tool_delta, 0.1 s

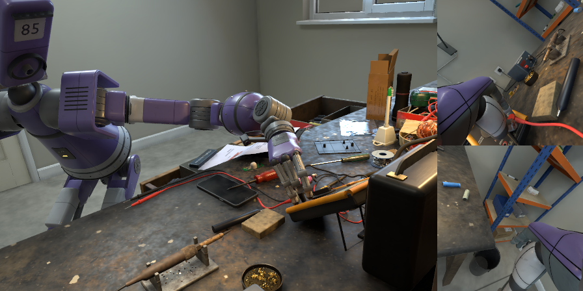R -615 316 606, 0 100 0, -16 0 -99, 96, tips 15 -12 123, 21 106 124, 4 106 125, -13 107 122. L 118 371 610, 25 83 -50, 18 46 87, 0, tips 14 -39 123, 16 -55 125, 7 -44 69, -13 -82 121. Camera 421, -3 37 93, 100 9 0

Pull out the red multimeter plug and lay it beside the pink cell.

R500500500 L500500501500501500500t508460475i509539473m500500500r500500500
